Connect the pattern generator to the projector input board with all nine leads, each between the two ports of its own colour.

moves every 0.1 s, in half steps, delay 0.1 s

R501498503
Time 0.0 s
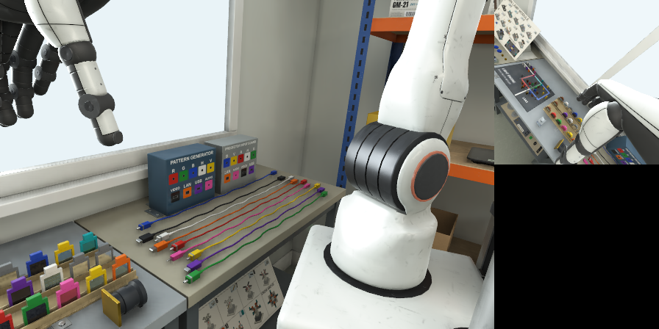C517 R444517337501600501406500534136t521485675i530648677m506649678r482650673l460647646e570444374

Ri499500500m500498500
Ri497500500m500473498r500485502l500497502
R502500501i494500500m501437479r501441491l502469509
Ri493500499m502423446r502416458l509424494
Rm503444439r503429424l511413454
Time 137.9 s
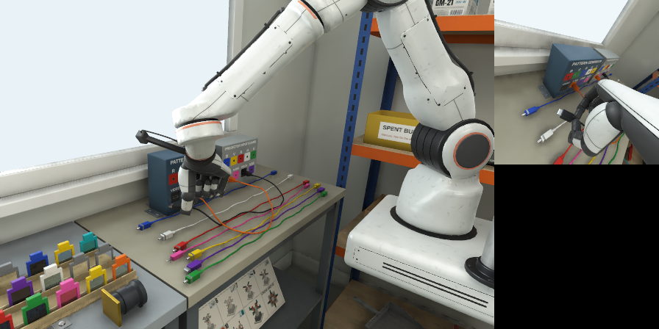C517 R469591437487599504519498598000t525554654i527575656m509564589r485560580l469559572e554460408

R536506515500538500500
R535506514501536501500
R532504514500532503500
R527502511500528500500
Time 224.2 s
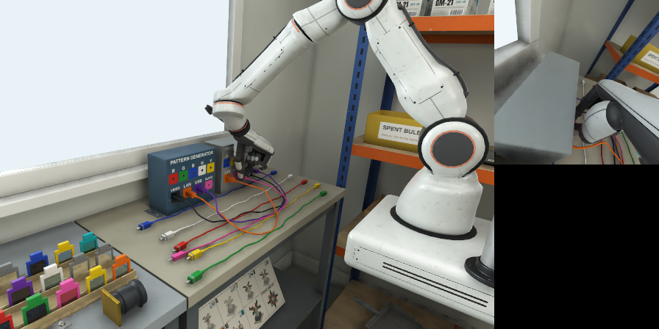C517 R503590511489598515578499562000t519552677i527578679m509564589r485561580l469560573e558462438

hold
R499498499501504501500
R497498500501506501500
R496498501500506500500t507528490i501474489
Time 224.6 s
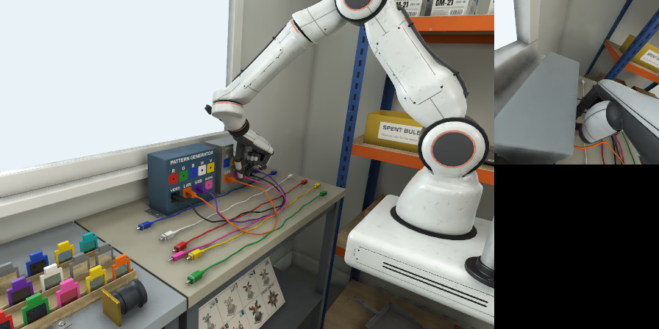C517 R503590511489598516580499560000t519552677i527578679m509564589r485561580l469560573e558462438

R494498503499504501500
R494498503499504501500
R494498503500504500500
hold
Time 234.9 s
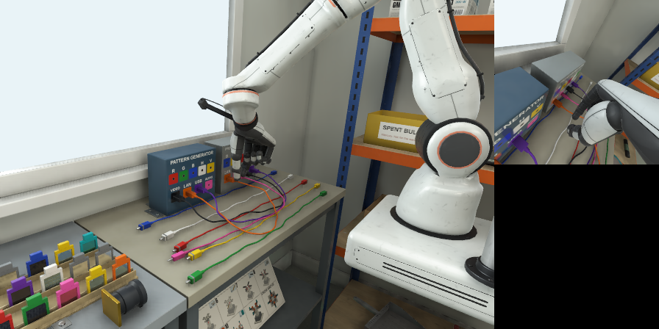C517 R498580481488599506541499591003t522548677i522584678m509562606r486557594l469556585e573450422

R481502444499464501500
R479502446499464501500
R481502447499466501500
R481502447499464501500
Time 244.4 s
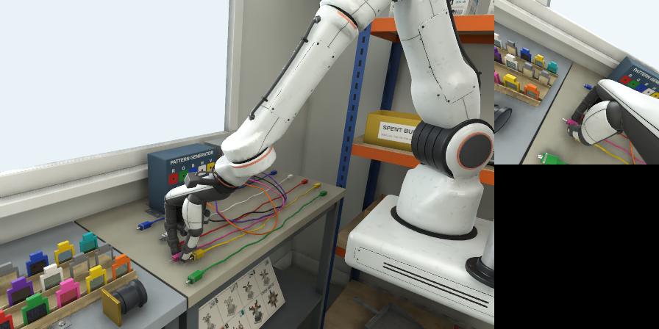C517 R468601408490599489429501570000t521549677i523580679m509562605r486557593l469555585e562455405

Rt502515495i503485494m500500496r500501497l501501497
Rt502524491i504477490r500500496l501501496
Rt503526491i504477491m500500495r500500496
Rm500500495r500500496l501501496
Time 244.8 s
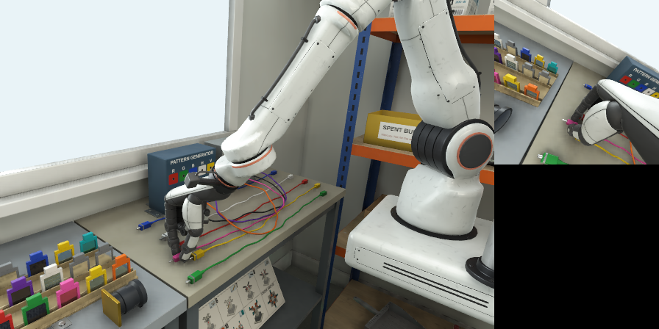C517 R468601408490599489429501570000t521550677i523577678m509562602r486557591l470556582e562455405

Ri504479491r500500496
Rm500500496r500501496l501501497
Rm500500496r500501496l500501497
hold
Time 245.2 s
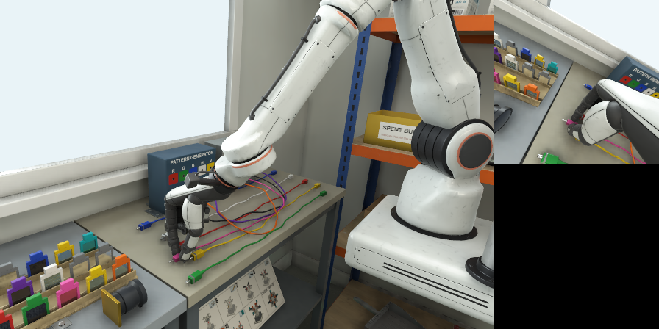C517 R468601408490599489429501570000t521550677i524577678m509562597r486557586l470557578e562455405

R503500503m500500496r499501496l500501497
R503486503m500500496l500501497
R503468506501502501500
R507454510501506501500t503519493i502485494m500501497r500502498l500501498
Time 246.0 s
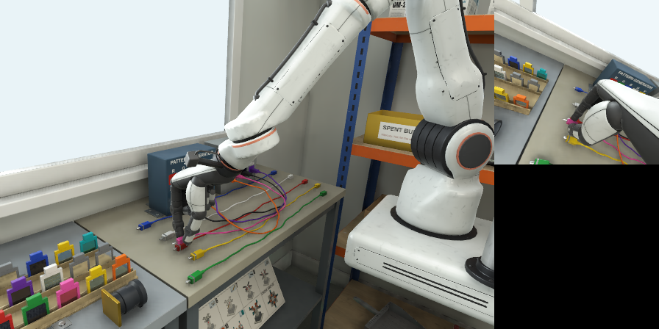C517 R470592412488599491437500577000t521551676i523579678m509564589r486560580l469560572e570451406

R527484546501536501500t503520494i503481493
R527486546501536501500t503522492i504479491
R525486548500536500500t503524491i504476490
R525486548500536500500
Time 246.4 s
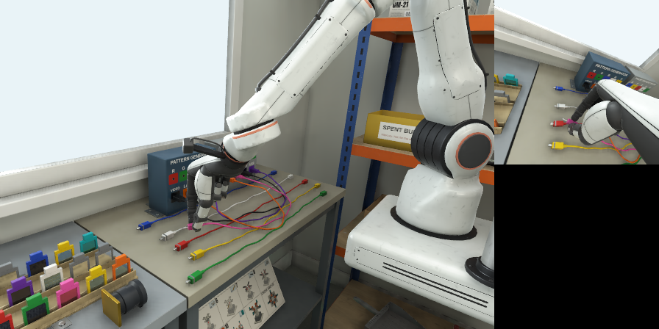C517 R475589422485599494459499591000t522552676i523579678m509564589r485561579l469560572e572450407

R525486548500536500500
R525488548500536500500
R527490549501536501500
R527492552501536501500
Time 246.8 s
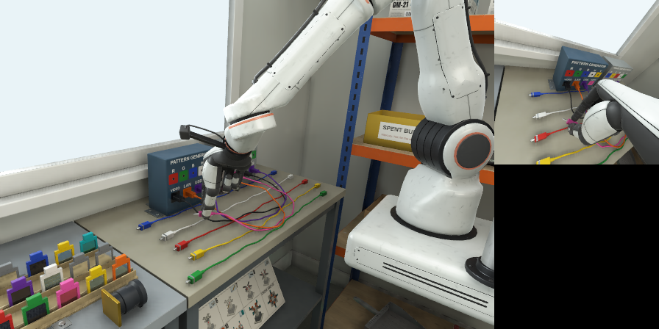C517 R480586433483599498486500599000t521552676i523579678m509564589r485561579l469560572e573450409

R527496552500538500500
R527498552501536499500
R528498553501536499500
R529500555501536501500
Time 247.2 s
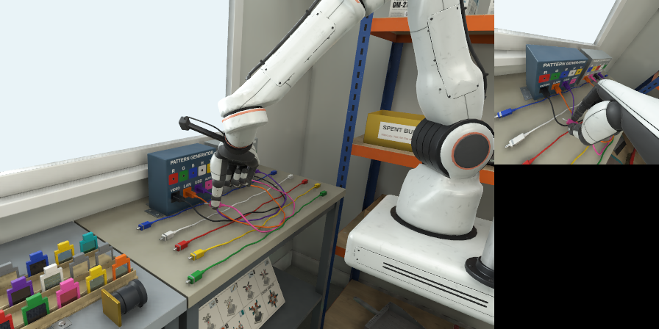C517 R485585444483598503514499599000t521552676i523579678m509564589r485561579l469560572e572450411

R529504555501536501500
R528504556501536501500
R528504556500536500500
R528506559500536500500
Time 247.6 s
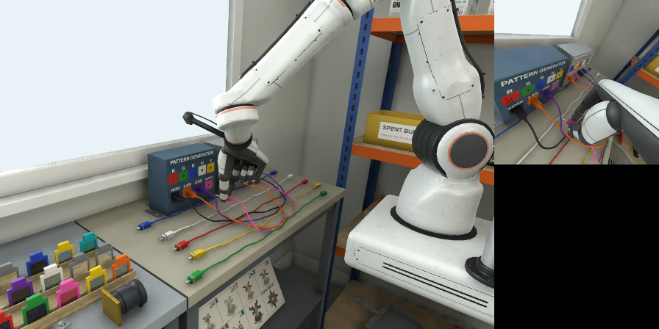C517 R491585457483598508540500591000t521552676i523579678m509564589r485561579l469560572e568452414

R516508561501534501500
R500510568501530501500
R482512566501522499500
R465514557501512499500
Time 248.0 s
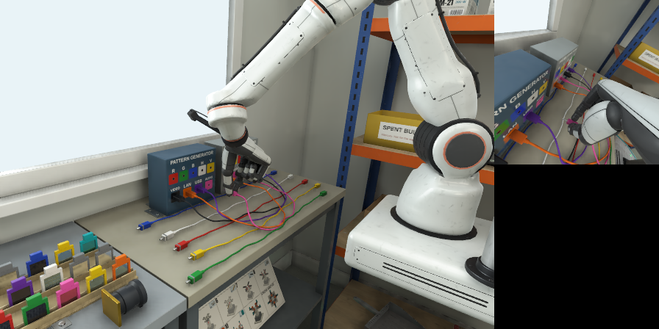C517 R494587471485598512563500578000t521552676i523579678m509564589r485561579l469560572e563455420

R463512543501506501500
R472508529501502501500
R484502515
Rt503521493i504480492
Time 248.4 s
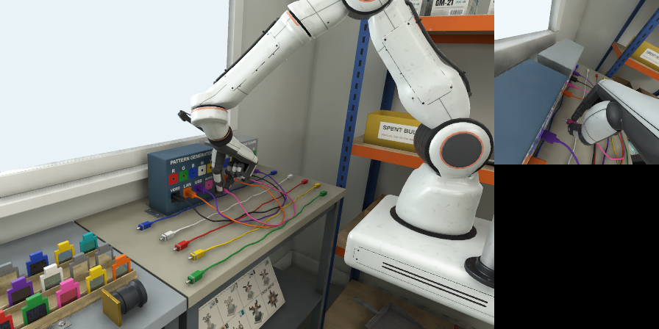C517 R487590481486598513568500574000t521552676i523579678m509564589r485561579l469560572e554461425

R500498500t503519494i503482494
Rt502511497i502489497r500501499l500500499
Ri501490497
R496496504i502489496
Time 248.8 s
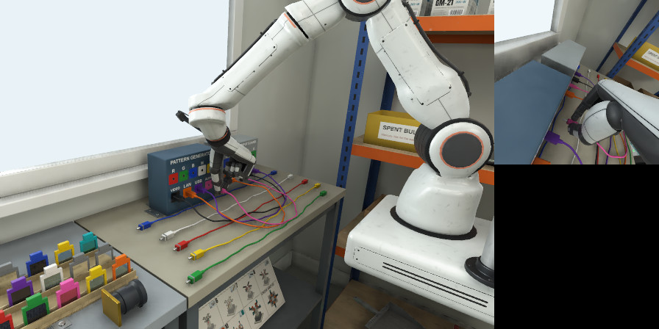C517 R486591482486598513567500574000t522551676i523579679m509564589r485561579l468560572e554462425

R484496509l501500500
R481496512
R484496512
R490496510
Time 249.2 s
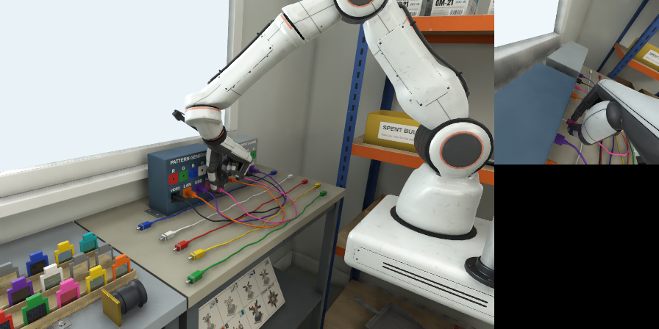C517 R483590483486598513567500574000t522551677i523579678m509564589r486562579l468560571e552463426

R493498507
R496498504
hold
hold
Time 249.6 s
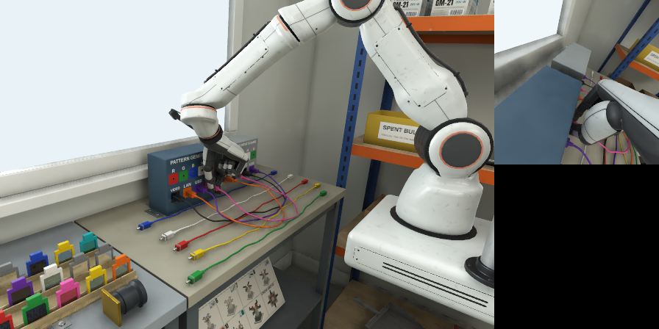C517 R481590485486598513567500574000t522551677i523579678m509564589r486562579l469560571e550464427

hold
R500498503
R498498504
Rt502514495i502487495
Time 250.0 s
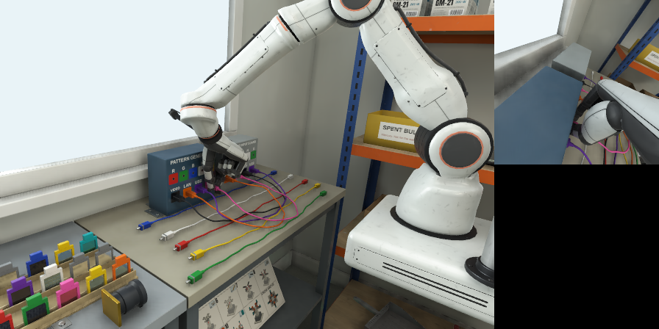C517 R481590485486598513567500574000t522551676i523579678m509564589r486562579l469560571e550465427

Rt502516495i502484494
Rt503519494i503482493
Rt503521493i503479492
Rt504524491i505476490
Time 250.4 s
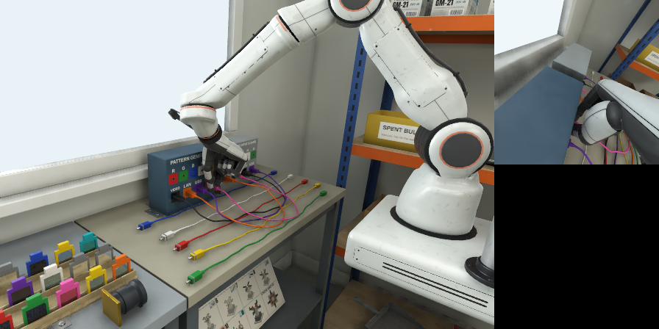C517 R480590485486598513567500574000t521552676i523579678m509564589r486562579l469560571e550465427

R499498501i504476490
R497498503500502500500
R497498503500504500500
R498498504
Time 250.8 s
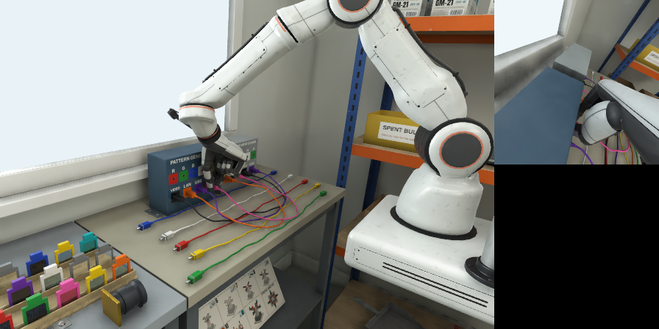C517 R480590485486598513568500573000t521552676i523579678m509564589r486562579l469560571e550465427

R500498506501502501500
R497498506
hold
hold
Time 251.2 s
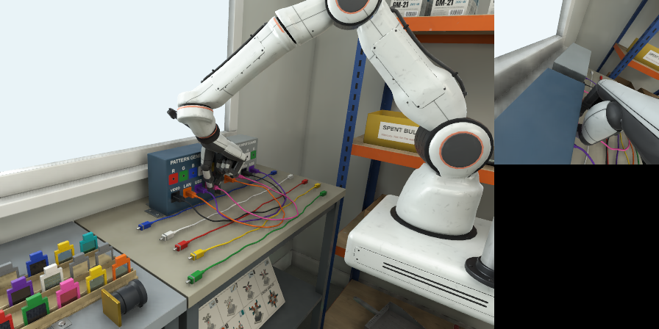C517 R479590486486598514569499572000t520553676i523579678m509564589r486562579l469560571e549466428

R500498503500500500500t504517494i503481493
R501498501t501506498i501494498
Rt500499500i500501500l500500501
R503500500t500499500l500500501
R510500493496502498500t500499500i500502500l501500500
R520500484493504496500t501498500i500502500l501500500
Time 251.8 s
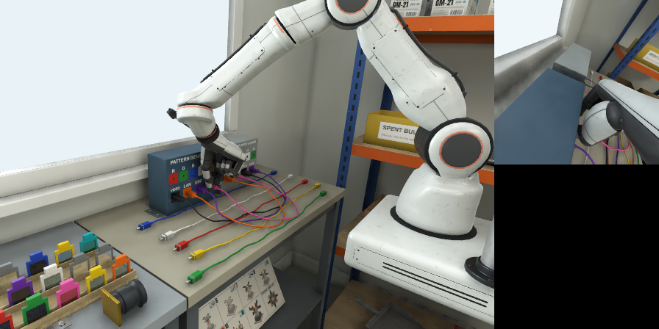C517 R480590486487598514569499572001t520550676i523581678m509564589r486562579l468560572e549466428

R523504481495504494500t500497500i499503500
R520508484497504497500i499503500
R512506492499502499500t500499500i499503500m500499502r500499502l500499502
R506502497m500501505r501495505l501497506
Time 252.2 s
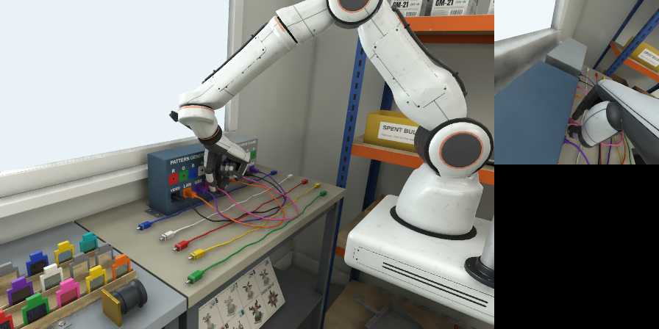C517 R484591482490599511571500570006t520547676i522584678m509564589r486562579l468560572e550465427

Rt501500500m500499507r500498507l501498505
Rm499498511r500496506l501498507
Rr500499508l500500505
Rm499501505
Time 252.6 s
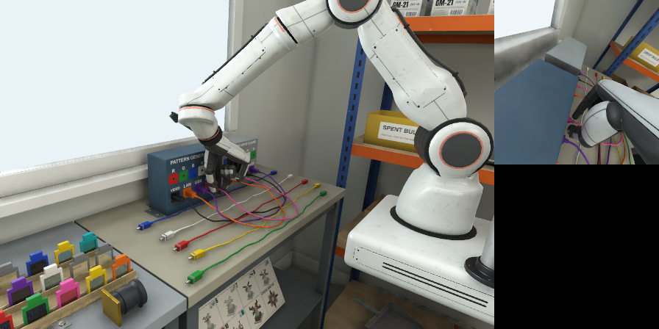C517 R484592482490599511571499570005t521548676i522586678m509562599r486557587l469557579e549465427

Rm500500503r500501505l501500502
R503498497m500500503r500500503l501500502
hold
R503498500m500500502l500499502
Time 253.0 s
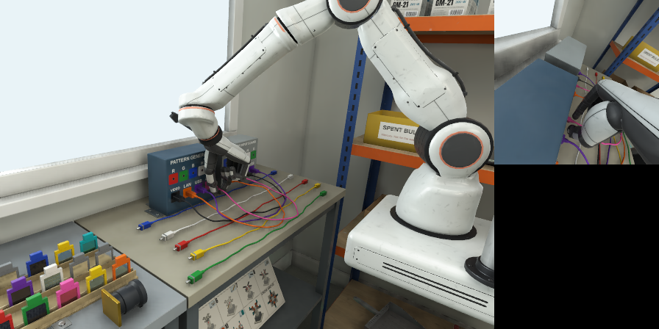C517 R484592482490599511571499570005t521548676i522586678m509562604r486557593l469557583e549465427

hold
Rm500500501
Rt500503501i501494500l501499501
hold
Rt500504501i501494500
Rt500506500i500494500
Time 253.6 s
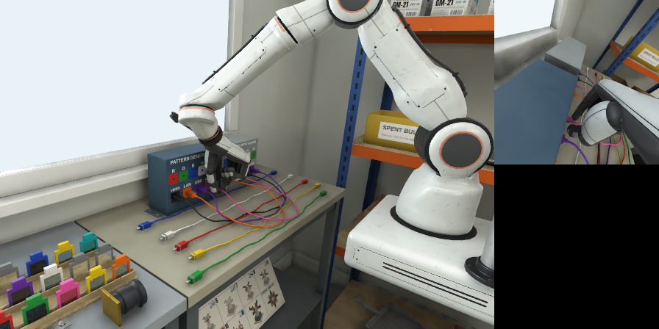C517 R484592482490599511571499570001t521549677i523582679m509562605r486557594l470555585e549465427

Rt500506500i500494500
Rt500506499i501494499
Rt500506498i501492498
Rt502516495i503482494m500500497r500501497l500501497
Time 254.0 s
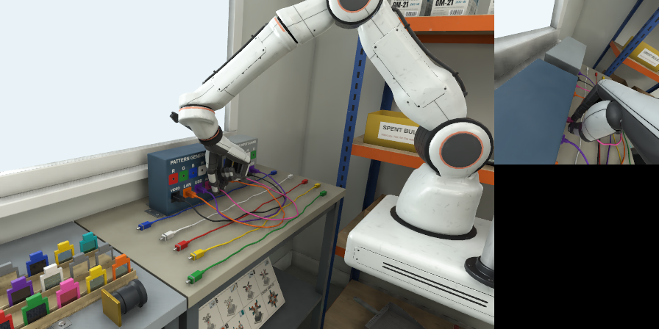C517 R484592482490599511571499570000t521554678i523578679m509562605r486557594l470555585e550465427

Rt503525491i505474490m500499495r500500496l501500496
Rt503527489i505472488r500500496l501501496
Ri503472488m500500495r500500496l501501496
Rm500500496r500500496l501501496
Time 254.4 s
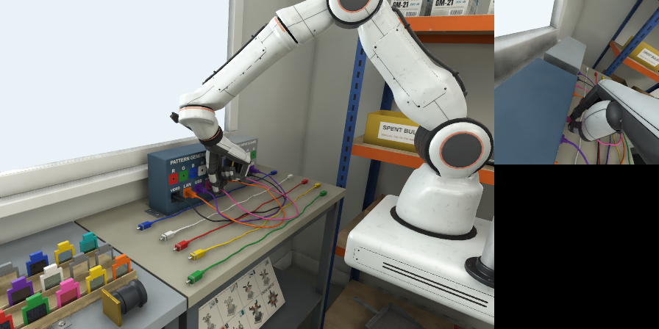C517 R484592482491599511572499570000t523556677i529577680m509561601r486557590l470556581e549465427

R499498501500502500500t503525490m500500496r500500496
R497496503500504500500m500500496r499501496l500501497
R496496504500506500500m500500496r499501496l500501497
R494496505500506500500t504525491m500500496r499501496l500501497
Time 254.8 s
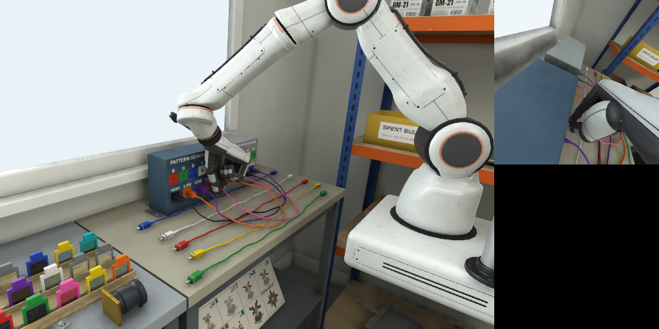C517 R484592482491599511573499569000t520556676i524577679m509562596r486557585l470557577e549466427

R493496507500506503500m500501496r500501497l500501497
R493496507500506503500
R491496508501506501500m500502498r500502498l500501498
R491496508501506501500
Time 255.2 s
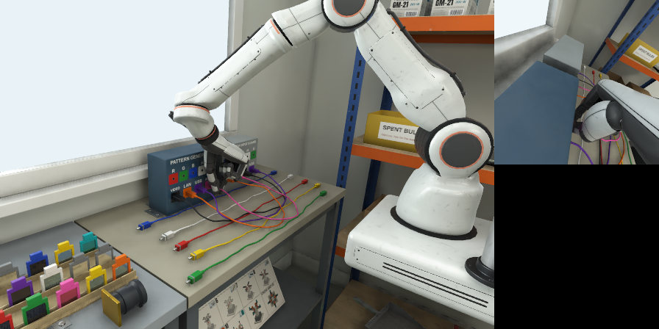C517 R483592483491599511576500565000t518557676i524577679m509563591r486558581l469559573e547467428

R491496508500506500500
R491494508500504500500m500500499r499502499
R493496507
hold
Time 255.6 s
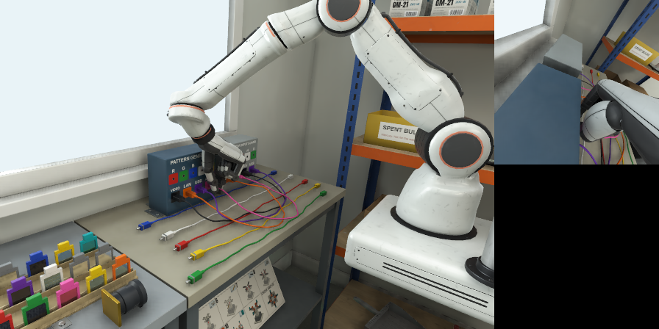C517 R482592483493599511579499561000t517558676i524577679m509564590r486560580l469559572e545469429

hold
R498494504
R501494501t506516495i503479492m500500503r500499502l501499502
Rt505502499i500495497m500499505r500497509l501497507
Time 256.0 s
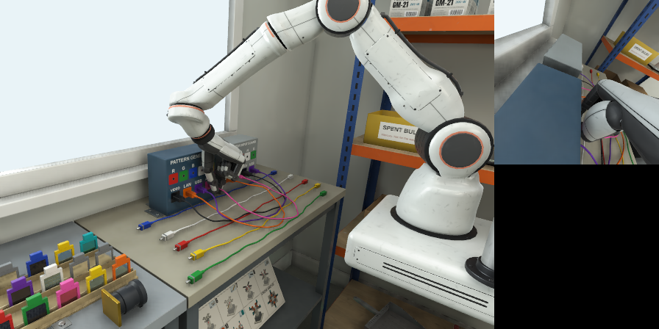C517 R482592483493599511580499561000t517558676i524577679m509564589r485561579l469559572e545469429

R500492500t504492501i498505499m500501511r500498508l501498508
R506482497501500501500t504491501i498507499m500497512l501498509
R513470491t504491501i499506499m500500505r500500503
R523454478500496500500t501495500m500500503r500500503l501499504
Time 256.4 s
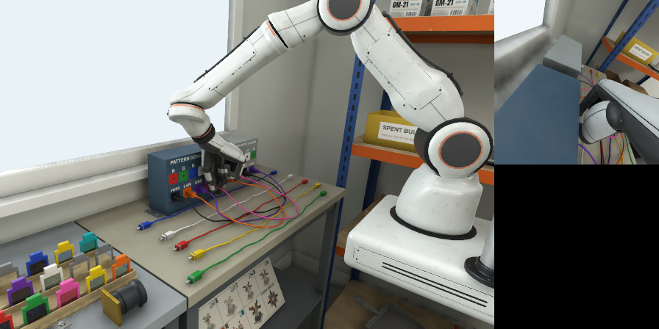C517 R482590483492599512579499561000t521552677i523582678m509563600r486558588l469557580e546468428

R528448466500490500500t500499500i500501500m500500503r500500503
R520462454500480500500t499501500m500500503r500500503
R510484447500470500500m500500502r500500503
R503496442500466500500m500500501r500499502
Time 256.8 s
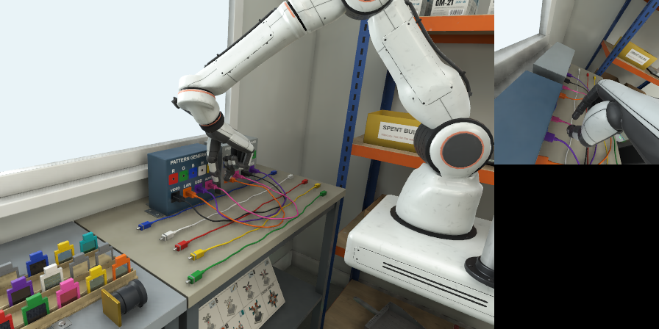C517 R486581476490599511574500567004t522548677i523585678m509562604r486558591l470555584e555460423

R500498445500464500500r500499502
R502498446499464499500
R502498446499464499500
R502500449500464500500
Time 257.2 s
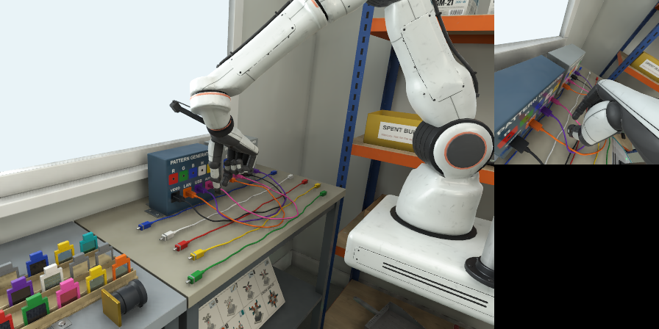C517 R486581463488599508553499585004t521548677i523585678m509562605r486557594l470555584e563455417

R502500449499464501500
R500500450499464501500
R502502452499466501500
R502502452500464500500
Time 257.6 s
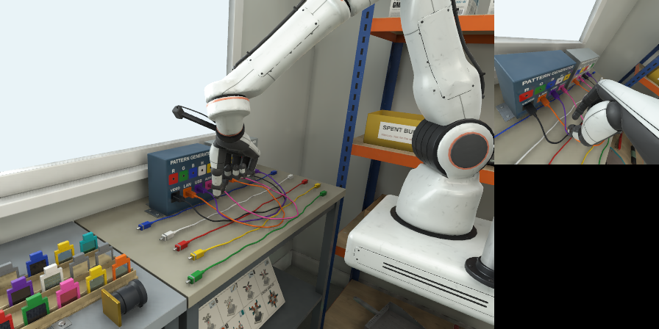C517 R486581452486599505527499596004t521548677i523585678m509562605r486557594l470555584e570451413

R502502452500464500500
R500500453499464501500
R500502453497464500500
R500502453497464500500
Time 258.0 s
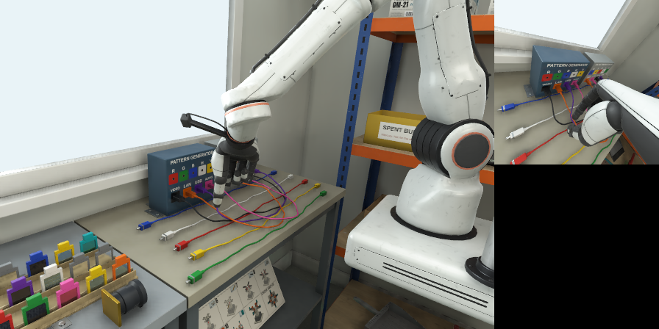C517 R486582439486599500496499600004t521548677i523585678m509562605r486557594l470555584e577448410

R500502453499464501500
R500500453499464501500
R499502452500466500500
R499502452500466500500
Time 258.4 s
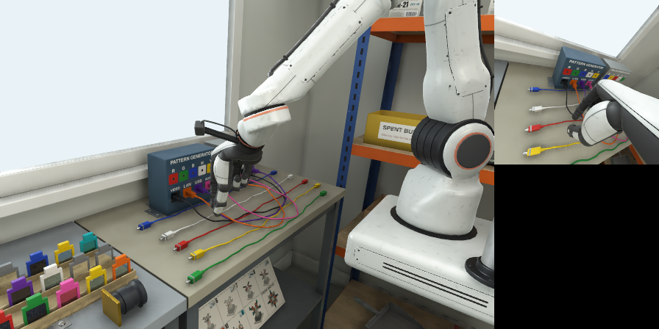C517 R485583429486599496472500596004t521548677i523585678m509562605r486557594l470555584e581447409

R499504449499464501500
R500506448499462501500
R499508443499464501500
R498512436497464500500
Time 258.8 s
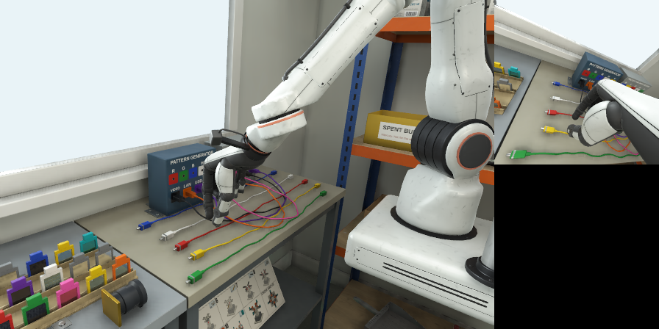C517 R485584418488599493447499585004t521548677i523585678m509562605r486557594l470555584e585446408

R498516433497466500500
R499518438499470501500
R499518443499474501500
R499514458497482500500
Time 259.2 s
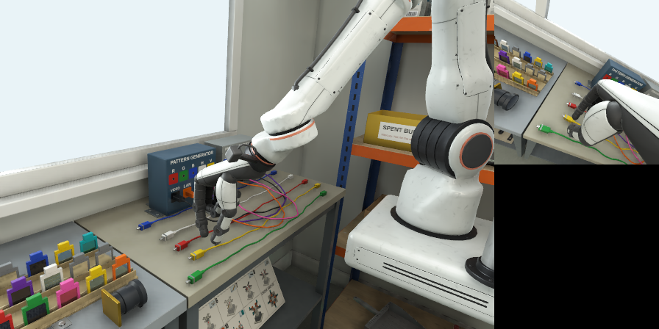C517 R484588403490599490427500568004t521548677i523585678m509562605r486557594l470555584e584446407

R500508473497488500500
R500502489499494501500
R500500497
hold
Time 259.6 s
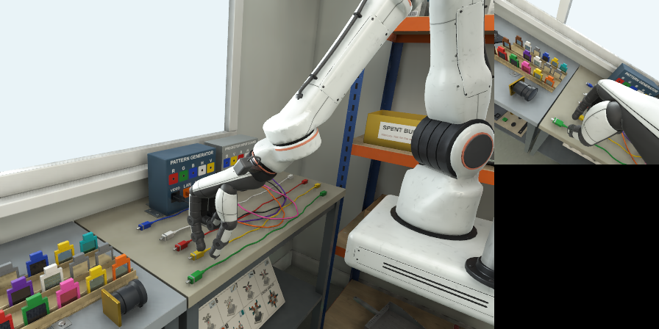C517 R484590396491599489420500560004t521548677i523585678m509562605r486557594l470555584e582447405

hold
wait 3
R500498503
hold
hold
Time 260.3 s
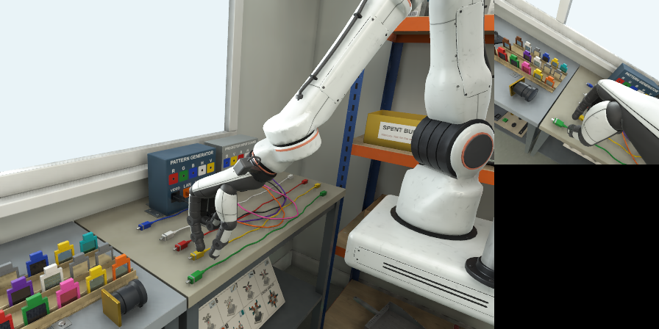C517 R484590396491599488420500560004t521548677i523585678m509562605r486557594l470555584e582447405

hold
R496504493t500496500i499503500
R488512484500502500500
R481520477t500497500i499503500
R482526475500502500500
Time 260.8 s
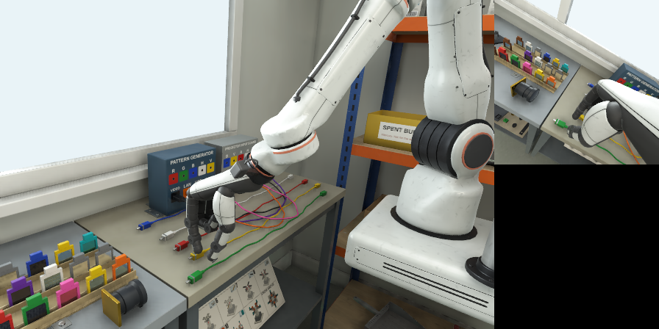C517 R482592394491599488421500561007t521546677i522586678m509562605r486557594l470555584e579448404

R488530481
R496530493
R500524500
R501516501
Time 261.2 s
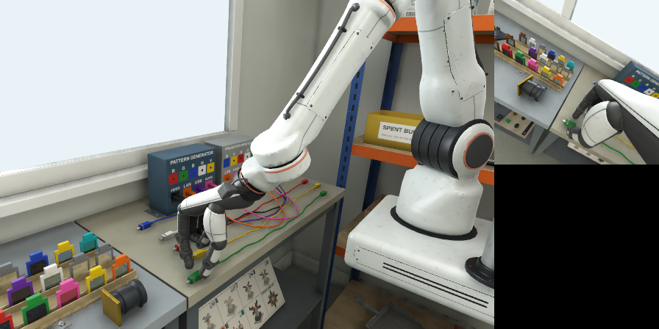C517 R479598390492599489421500561009t521545677i522587678m509562605r486557594l470555584e572451400

R501510501
R501508501
R501504501
hold
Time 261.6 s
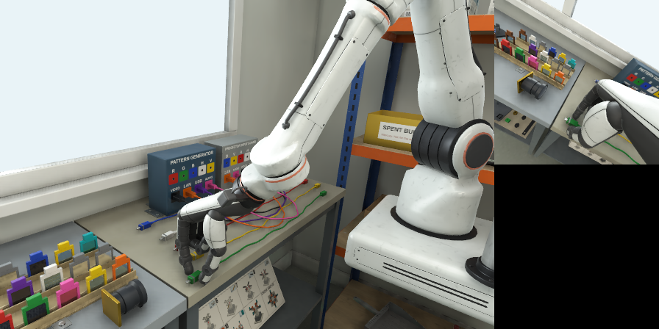C517 R479601390491599489421500561009t521545677i522587678m509562605r486557594l470555584e569452400

hold
Rt500506500i500496500
hold
Rt500506500i500495500
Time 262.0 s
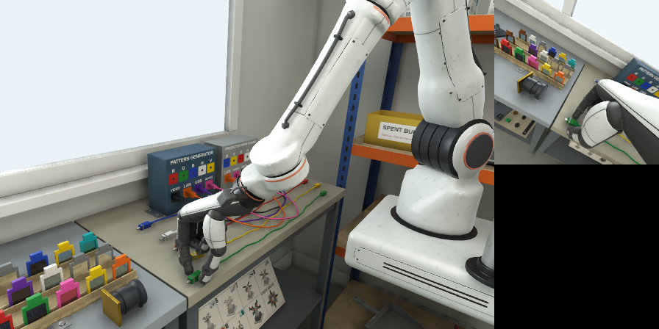C517 R479601390492599488421501561008t521545677i522587678m509562605r486557594l470555584e569452400

Rt501508499i501495500
Rt501508499i501495500
Rt501508499i501495500
Rt501508498i501495498r500500499
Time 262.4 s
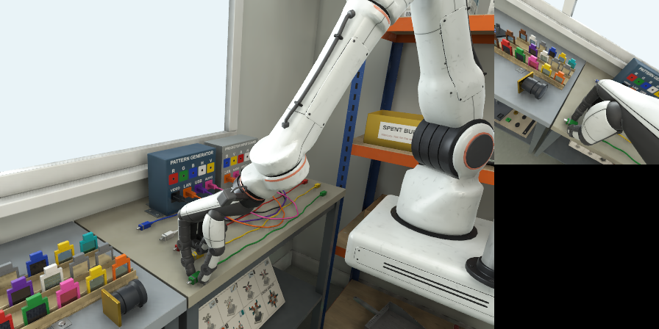C517 R479601390492599488421501561002t521548678i523581679m509562605r486557594l470555584e569452400

Rt502517495i502487495m500500496r500501496l500501497
Rt503526491i504478491r500500496l501500496
Rt503528490i504477491m500500495r500500496l501501496
Ri504476490m500500495r500500496l501501496
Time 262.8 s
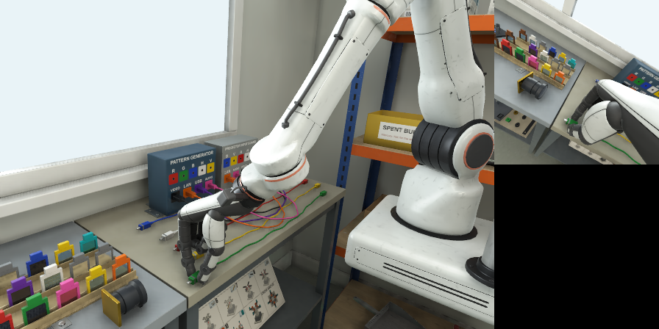C517 R479601390492599488421501561000t521550677i524579678m509562602r486557590l470556581e569452400

Rr500500496
Rm500500496r500501496l500501497
Rm500500496r500501496l500501497
hold
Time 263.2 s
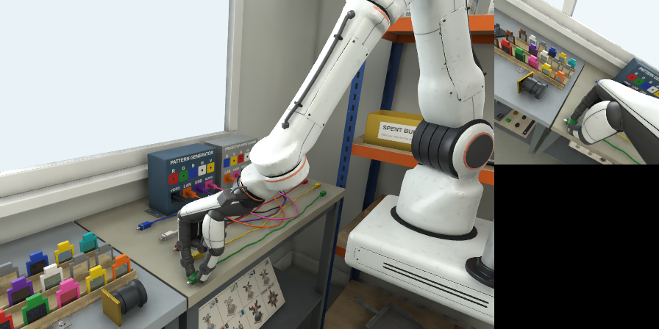C517 R479601390492599488421501561000t521551677i525579678m509562597r486557586l470557578e569452400

R501496501m500500496r500501496l500501497
R501482501m500500496l500501497
R501464504501502501500t503523492i502479492m500501496r499501497l500501497
R503452509500508500500t503516495i501486495m500501497r499502498l500501498
